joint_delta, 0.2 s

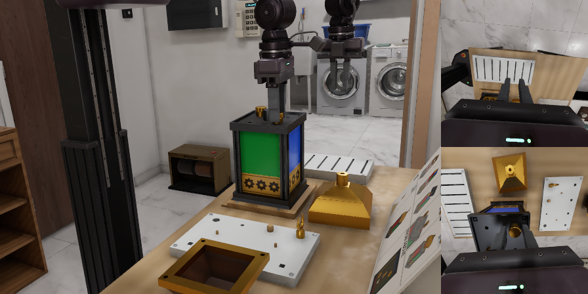R joints 98 3 -130 86 -51 10 -10, 466 -15 188, 0 0 -100, 6 -100 0, 34. L joints 96 39 -125 82 -59 9 43, 533 278 206, 0 0 -100, 100 0 0, 18. Torso joints 943. Base. Camera 758 -798 376, -47 83 -29, 88 47 -6

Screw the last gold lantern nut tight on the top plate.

R498499497498504499240500 L497498500497502499500500 T503
